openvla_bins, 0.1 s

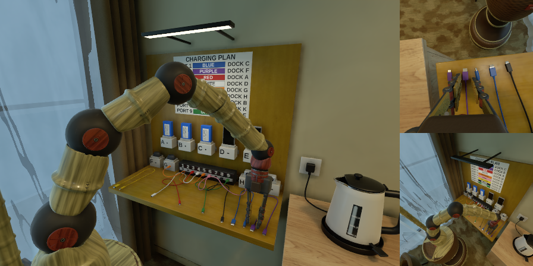R 211 337 758, -8 99 11, -86 -12 50, 26. Base. Camera 552, 0 -97 -26

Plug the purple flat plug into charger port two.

128 131 128 128 128 128 51 128 128 128
